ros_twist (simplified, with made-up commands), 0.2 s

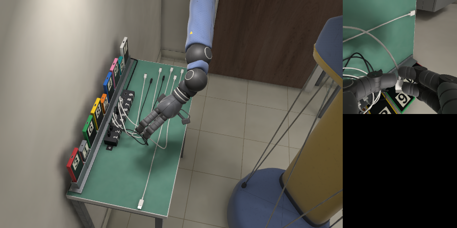R 687 -276 945, 76 10 -64, 53 50 69, 4, tips 0 -16 159, 15 6 160, -15 14 161. Base. Camera 896 324 1889, -28 -54 -79, -91 41 4

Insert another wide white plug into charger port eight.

twist: {linear: {x: 0.006, y: -0.092, z: 0.005}, angular: {x: 0.90, y: -0.08, z: -0.94}}
gripper: {position: 0.000}
thumb: {thumb_x: 0.000, thumb_y: 0.000, thumb_z: 0.000}
index: {index_x: 0.000, index_y: 0.000, index_z: 0.000}
middle: {middle_x: 0.000, middle_y: 0.000, middle_z: 0.000}
cmd_vel: {linear: {x: 0.000, y: 0.000}, angular: {z: 0.00}}
